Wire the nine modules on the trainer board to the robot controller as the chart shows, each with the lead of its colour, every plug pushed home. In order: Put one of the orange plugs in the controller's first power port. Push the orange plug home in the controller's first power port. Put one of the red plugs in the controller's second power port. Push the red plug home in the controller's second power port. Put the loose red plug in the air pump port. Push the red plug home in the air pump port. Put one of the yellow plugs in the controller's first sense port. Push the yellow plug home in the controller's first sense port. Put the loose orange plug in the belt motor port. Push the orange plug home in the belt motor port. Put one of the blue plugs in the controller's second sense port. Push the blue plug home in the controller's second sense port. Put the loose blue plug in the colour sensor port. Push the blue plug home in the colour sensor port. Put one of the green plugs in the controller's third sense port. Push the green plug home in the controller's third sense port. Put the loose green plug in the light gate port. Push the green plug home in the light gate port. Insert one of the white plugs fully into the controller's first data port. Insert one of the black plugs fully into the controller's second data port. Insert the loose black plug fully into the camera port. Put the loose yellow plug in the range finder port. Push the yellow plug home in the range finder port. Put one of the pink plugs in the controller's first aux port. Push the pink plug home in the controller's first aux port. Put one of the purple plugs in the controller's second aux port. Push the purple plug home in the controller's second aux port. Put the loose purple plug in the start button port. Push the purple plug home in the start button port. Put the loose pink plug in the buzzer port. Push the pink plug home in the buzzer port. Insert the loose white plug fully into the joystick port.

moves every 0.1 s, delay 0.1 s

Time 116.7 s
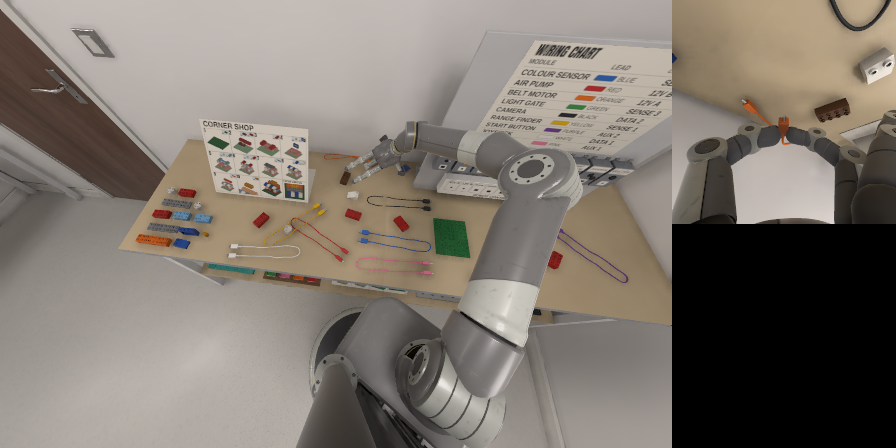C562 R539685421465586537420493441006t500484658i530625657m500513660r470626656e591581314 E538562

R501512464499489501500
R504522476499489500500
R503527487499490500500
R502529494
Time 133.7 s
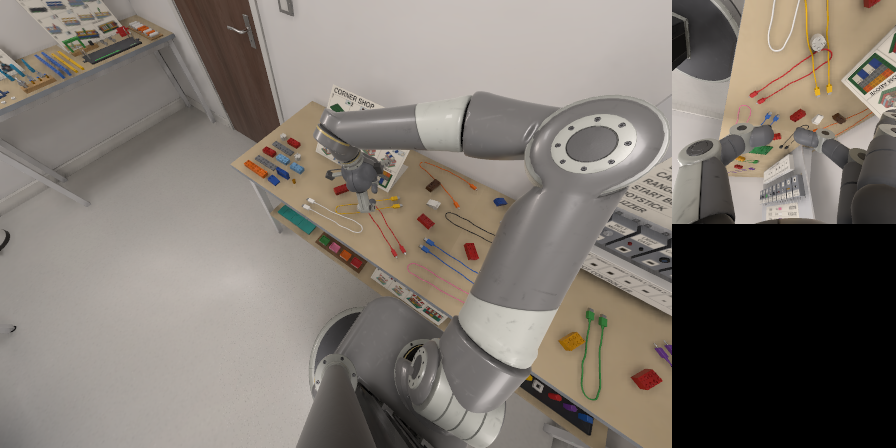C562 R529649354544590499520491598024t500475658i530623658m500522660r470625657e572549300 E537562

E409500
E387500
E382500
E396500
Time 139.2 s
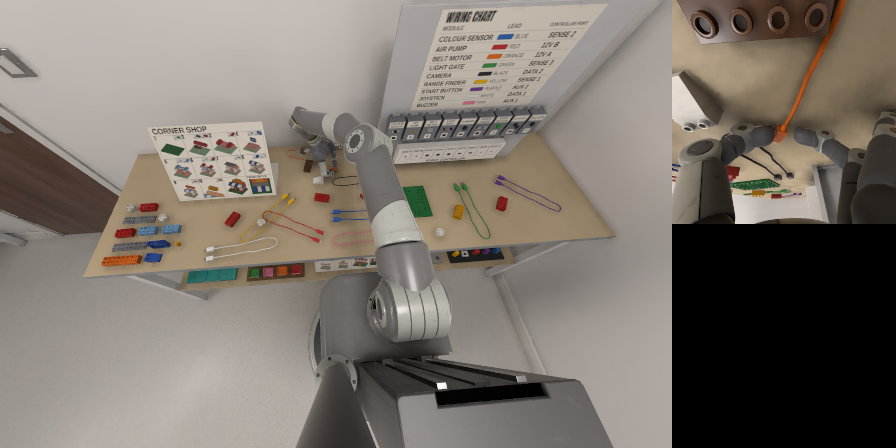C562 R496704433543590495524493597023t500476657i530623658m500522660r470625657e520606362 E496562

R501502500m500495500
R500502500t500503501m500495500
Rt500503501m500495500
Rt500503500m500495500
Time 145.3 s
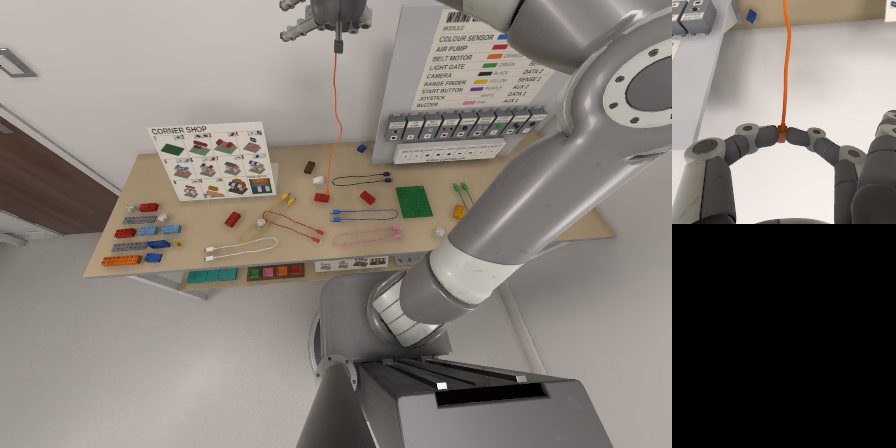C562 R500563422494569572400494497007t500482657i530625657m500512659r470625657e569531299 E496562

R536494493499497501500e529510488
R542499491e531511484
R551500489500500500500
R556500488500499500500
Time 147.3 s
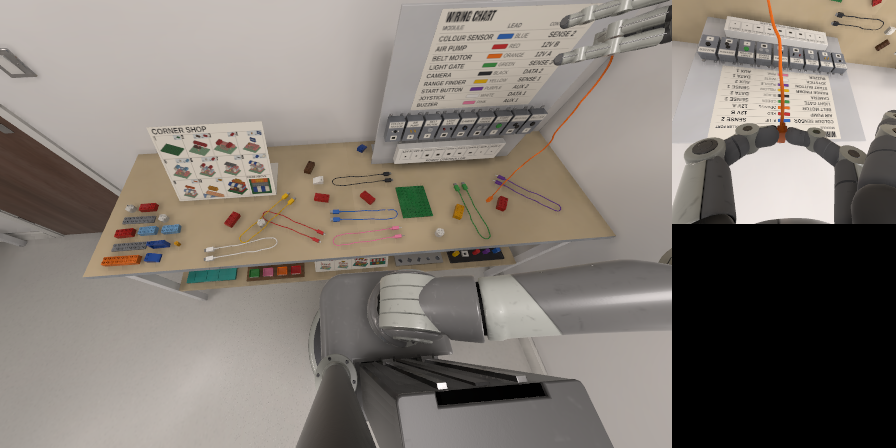C562 R642558388480569569403494478007t500482657i530625657m500512659r470625657e619565267 E496562

R531525494
R520539497500500501500e514524492
R504552501e518533481
R489562506499500500500e517537476
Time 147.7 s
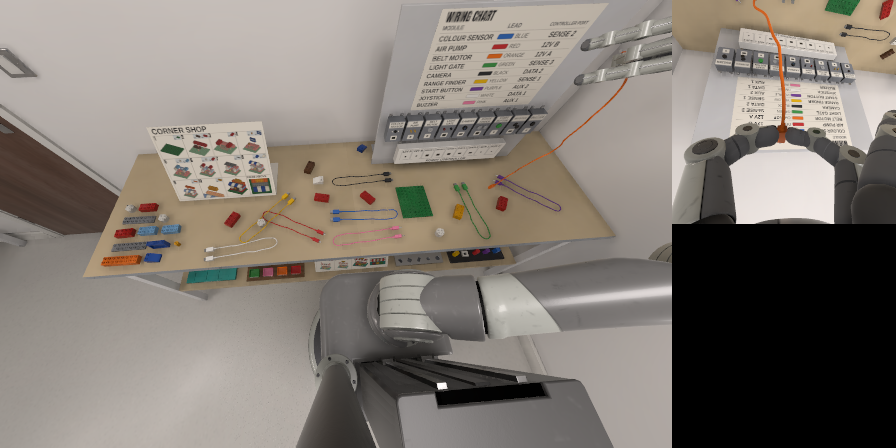C562 R656568385479569569403493477007t500482657i530625657m500512659r470625657e622571267 E496562

R473566511498500500500
R460567515496500500500
R452567517495501500500e507525489
R448567518493501500500e506522498
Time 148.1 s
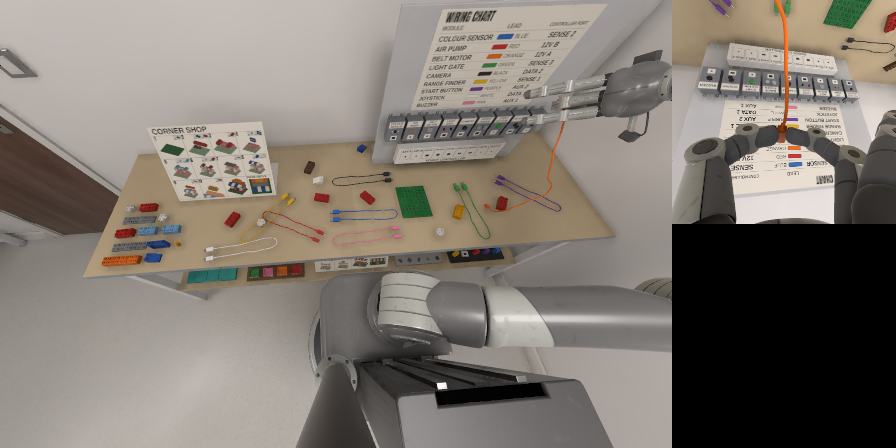C562 R645597389479571567403492477007t500482657i530625657m500512659r470625657e628586258 E496562

R448567518492501500500e505516507
R447568518492500500500e505514515
R448567518492500499500e504511520
R448567518492501499500e502504526
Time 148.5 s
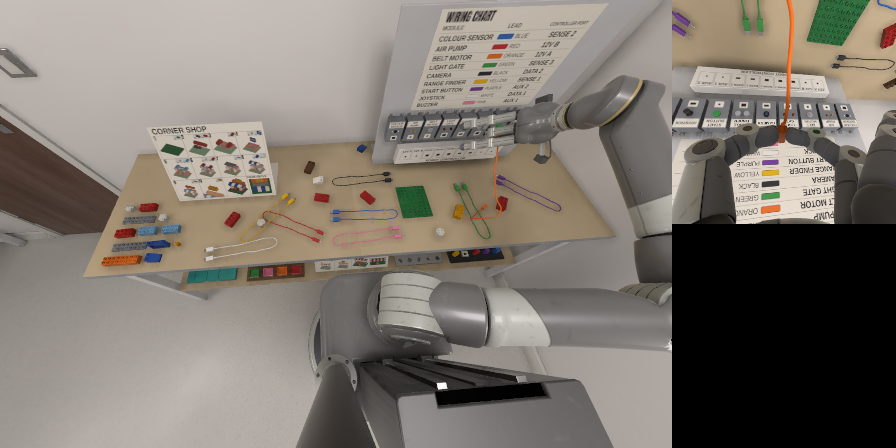C562 R622627397480578559403490480007t500482657i530625657m500512659r470625657e630594260 E496562

R448568519492501500500
R449567518492500500500
R451565518492500499500e498511545
R454561519492501499500e496515548
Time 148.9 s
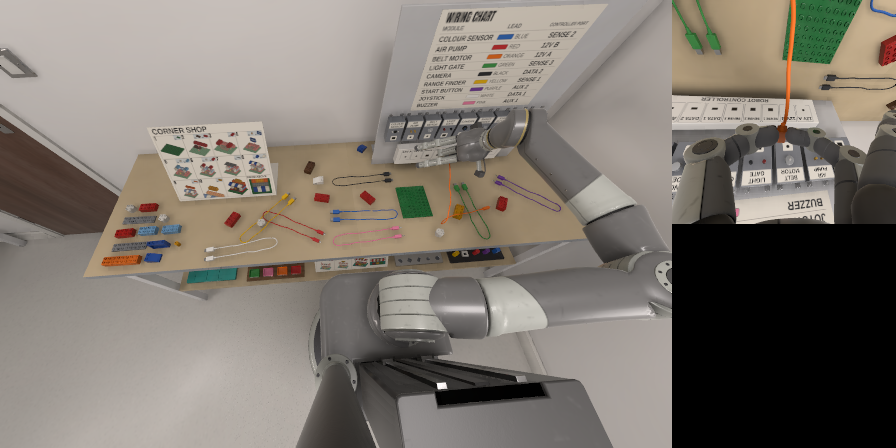C562 R599658405481585549402489482007t500482657i530625657m500512659r470625657e631596274 E496562

R460553521494501499500e494516546
R468543523496500499500
R478532522
R487522522499500500500
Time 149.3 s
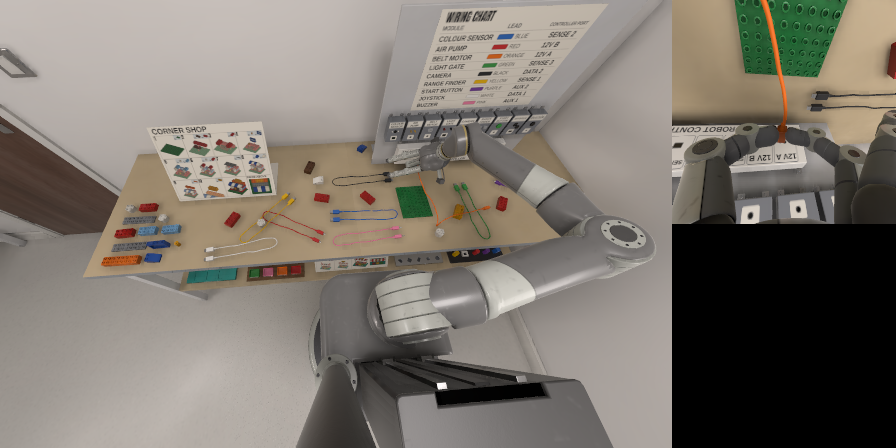C562 R581681414482589541402488484007t500482657i530625657m500512659r470625657e628603294 E496562

R494512516
hold
hold
hold
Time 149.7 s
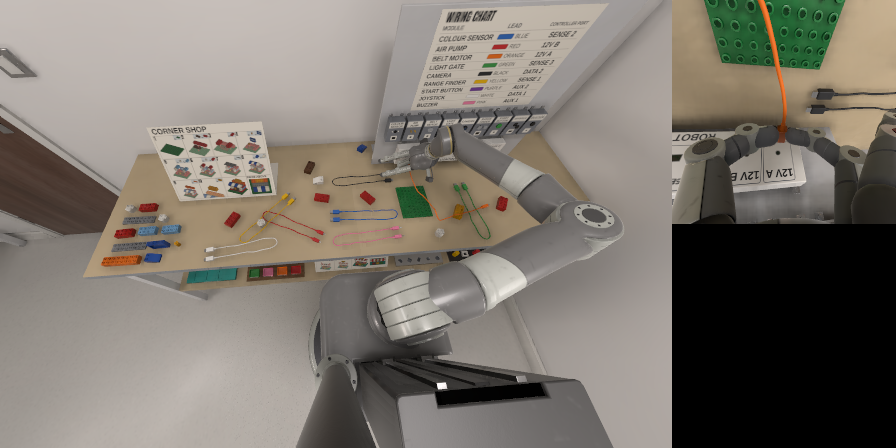C562 R578688420482590540402488484007t500482657i530625657m500512659r470625657e626606302 E496562

hold
hold
R500505506
R499509511
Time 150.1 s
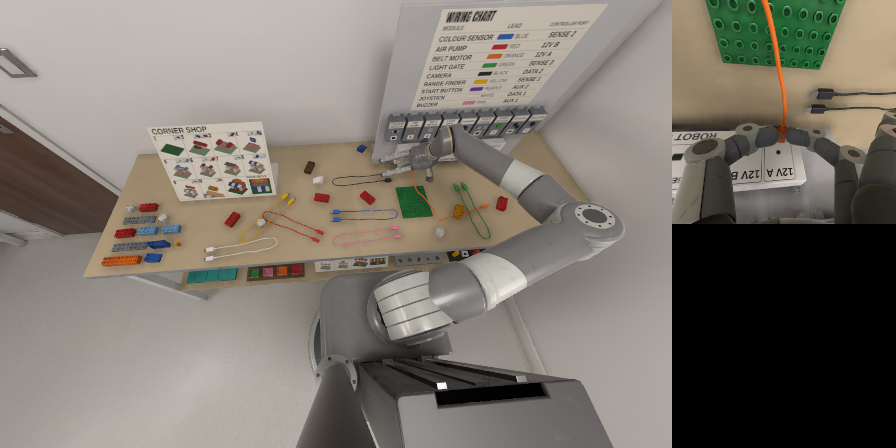C562 R578688420482590540402488484007t500482657i530625657m500512659r470625657e626606302 E496562

R499507508e498509507
Re500505501
hold
hold
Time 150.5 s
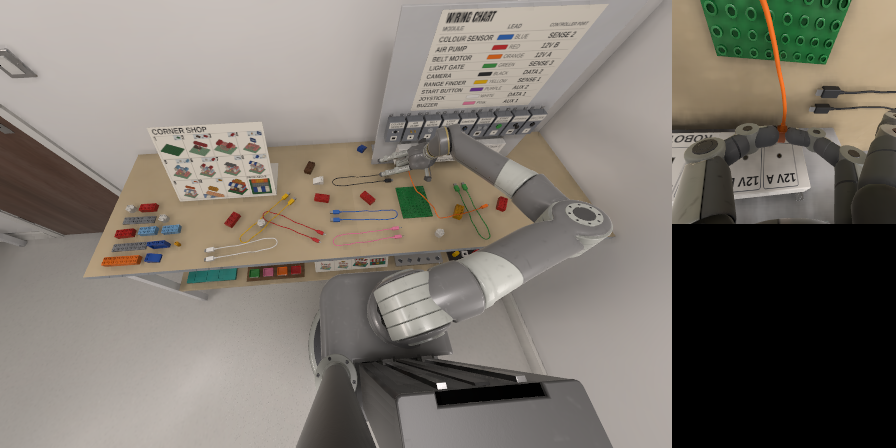C562 R577690423482590540402488484007t500482657i530625657m500512659r470625657e625609305 E496562

hold
hold
hold
hold
R500496504
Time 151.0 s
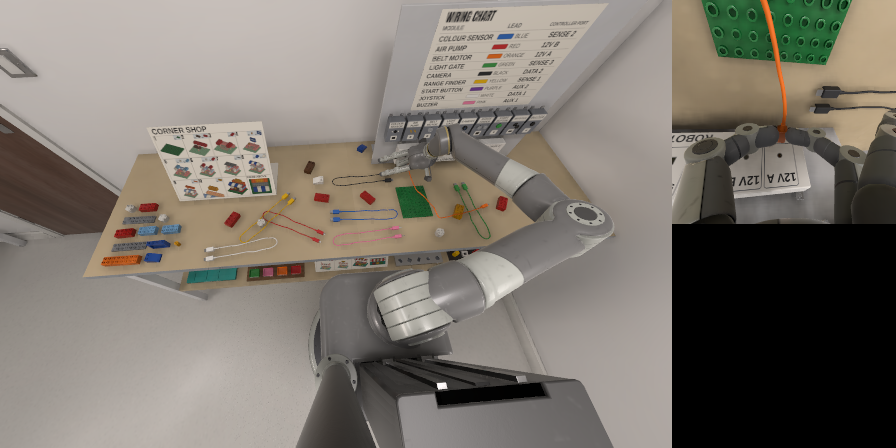C562 R578690423482590540402488484007t500482657i530625657m500512659r470625657e625608305 E496562

R499493507
R498493508
R499494507
R500496506
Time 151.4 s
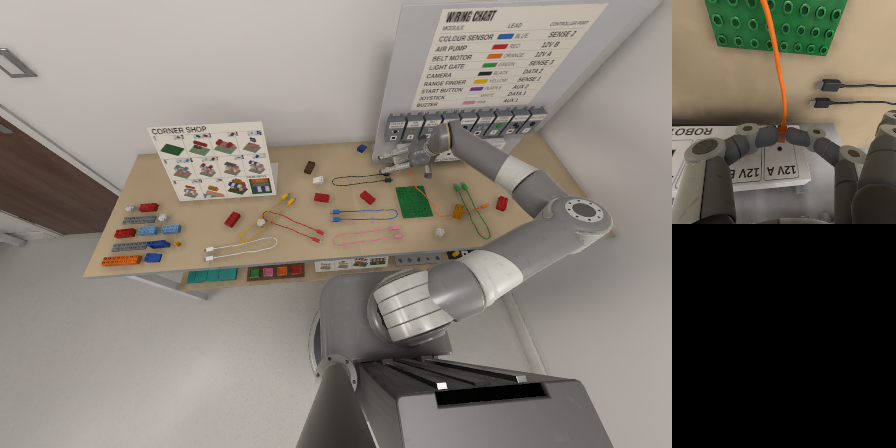C562 R577688426482590540402488484007t500482657i530625657m500512659r470625657e624607307 E496562

R500498505
R500500504
R500500503
R499500502
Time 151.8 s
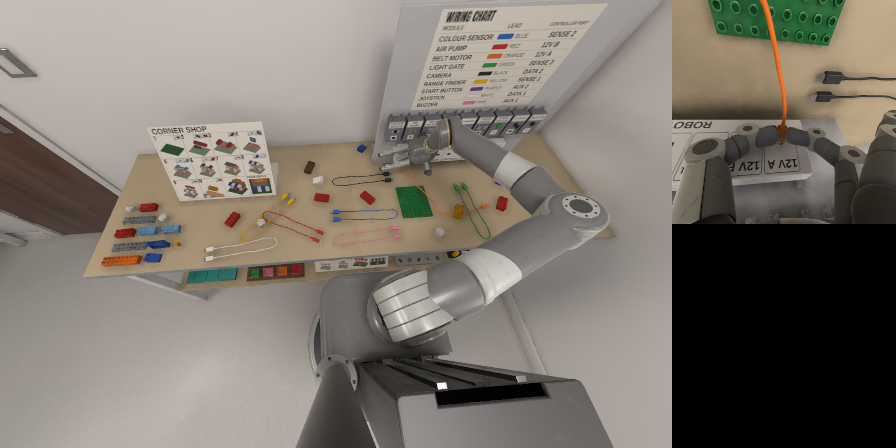C562 R577687428482590540402488484007t500482657i530625657m500512659r470625657e623607309 E496562

R498500501501501500500
R499500501
R500500502
R499500505
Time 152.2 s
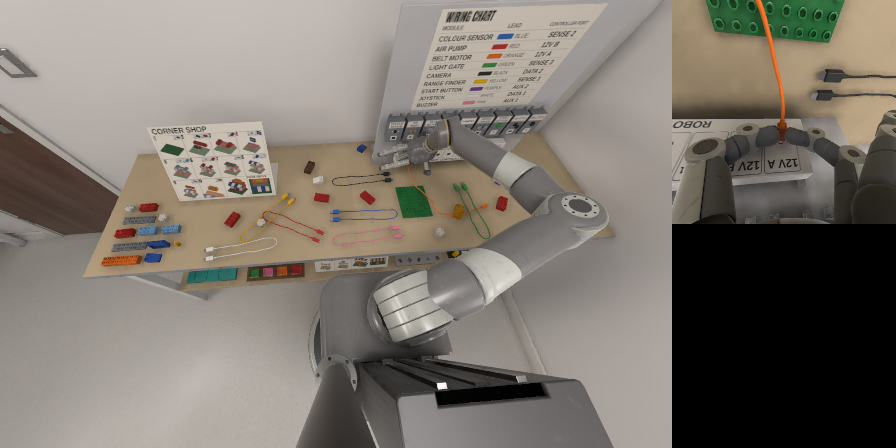C562 R577687429483589541402488485006t500482657i530625657m500511659r470625657e623607309 E496562

R498501507
hold
hold
hold
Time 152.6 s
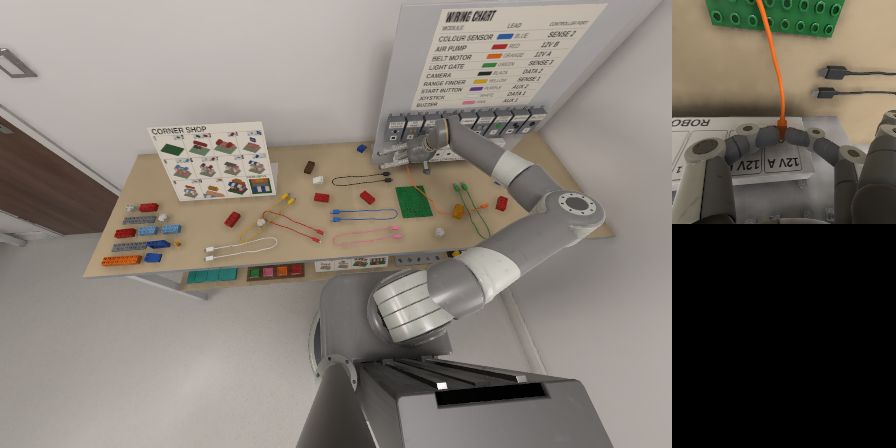C562 R577687430483589541402488485006t500482657i530625657m500511659r470625657e622607311 E496562

hold
hold
hold
hold
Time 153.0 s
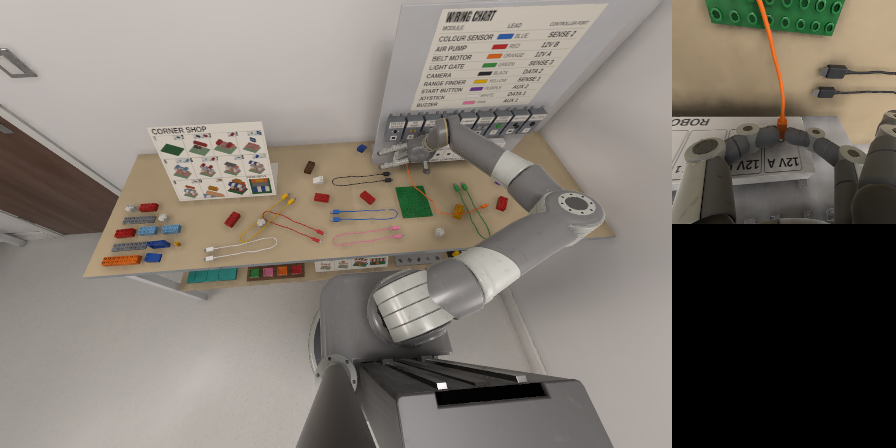C562 R577687430483589541402488485006t500482657i530625657m500511659r470625657e622607311 E496562

hold
hold
hold
R499500497
R500500493
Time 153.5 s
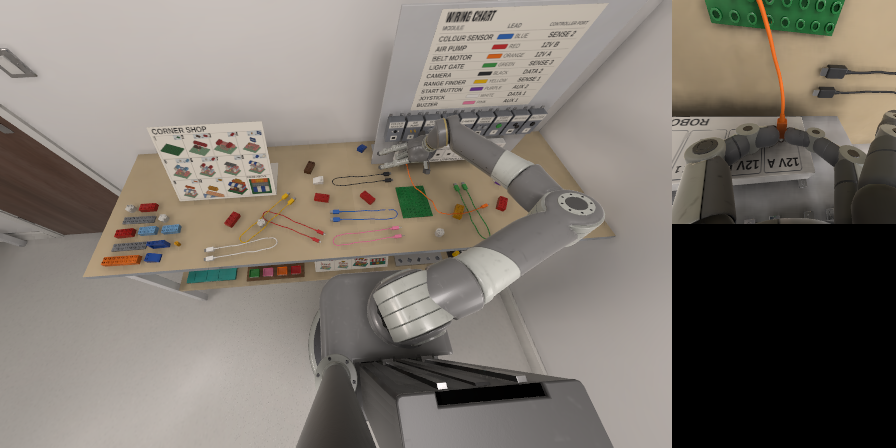C562 R577687430483589541402488485006t500482657i530625657m500511659r470625657e622607311 E496562

R500500489e505502490
R502501487
R502506488
R502509491
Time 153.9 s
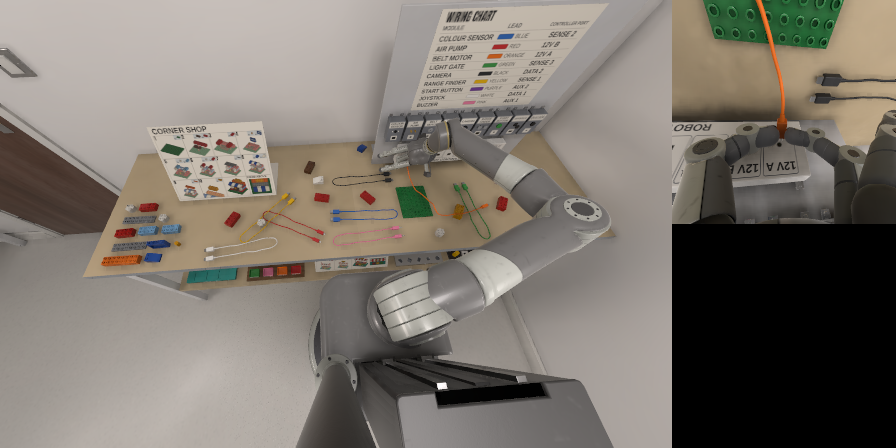C562 R577687426483589541402488485006t500482658i530625657m500511659r470625657e624607307 E496562

R501507495
hold
R500500500499500500500
hold
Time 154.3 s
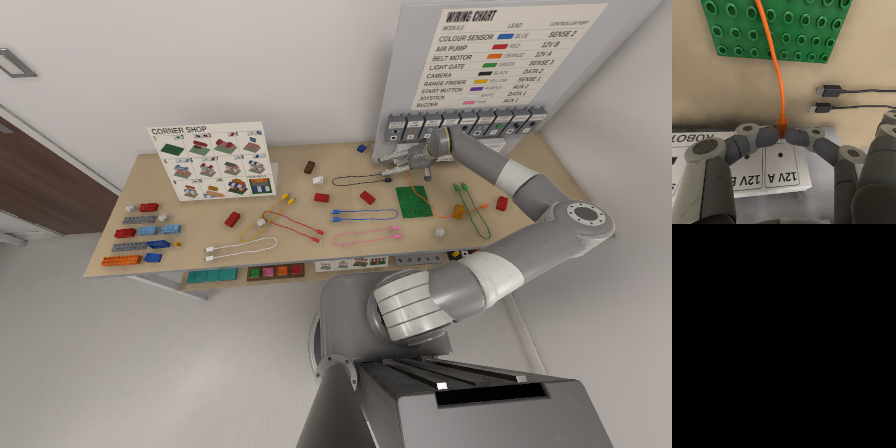C562 R578690424483589541402488484006t500482658i530625657m500511659r470625657e625608305 E496562

R500500500
R500499499
R500496496
R500493491
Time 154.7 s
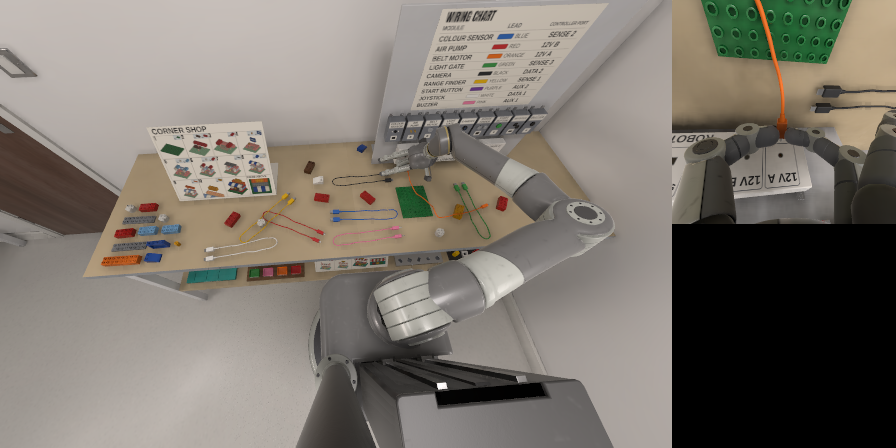C562 R578690424483590541402488485006t500482658i530625657m500511659r470625657e625608305 E496562

R501488482
R503485476500499500500e508491476
R506489475501497499500e508495475
R508497479501496498500e506498480
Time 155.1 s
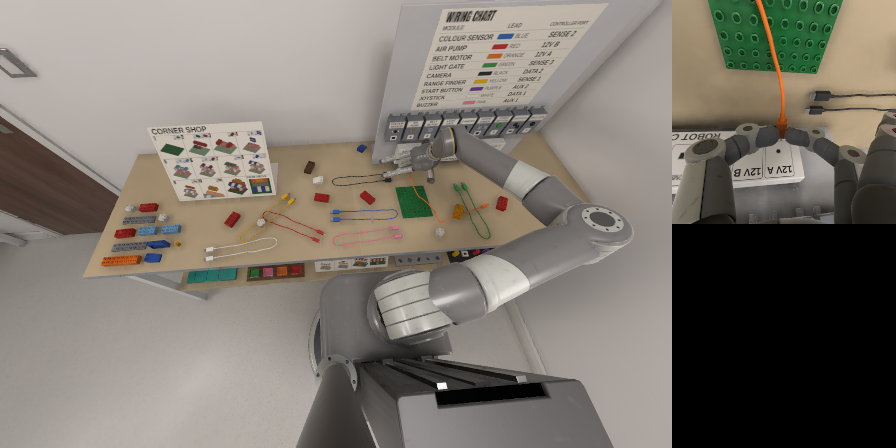C562 R578685416483590541402488484006t500482658i530625657m500511659r470625657e627604298 E496562

R509508494500495498500
R508517508500495498500
R505524518500496498500
R502526520
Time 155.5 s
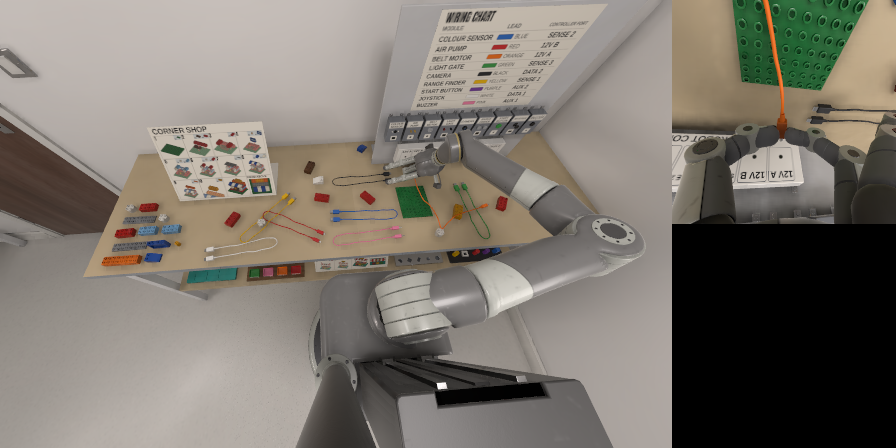C562 R582688413483590541403492477006t500482658i530625657m500511659r470625657e628606295 E496562

R501527514501499499500e497520513
R501526506
R500520501
R499514500
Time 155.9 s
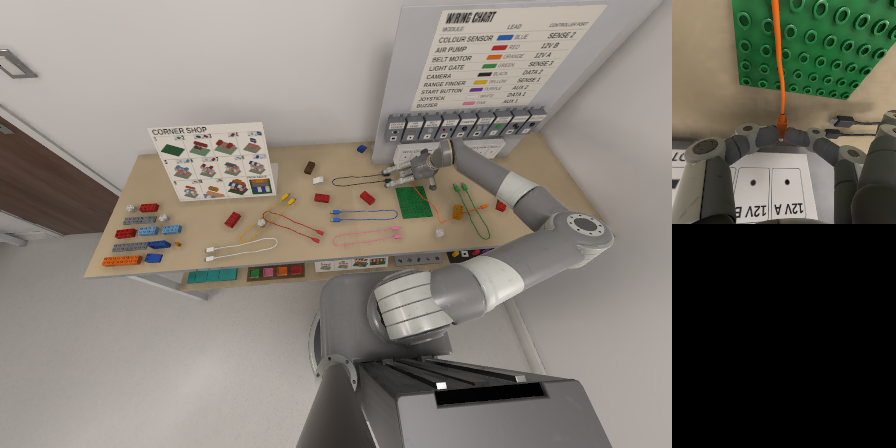C562 R583700419483590541404493475006t500482658i530625657m500511659r470625657e627614301 E496562

R500508500
R501506499
hold
hold
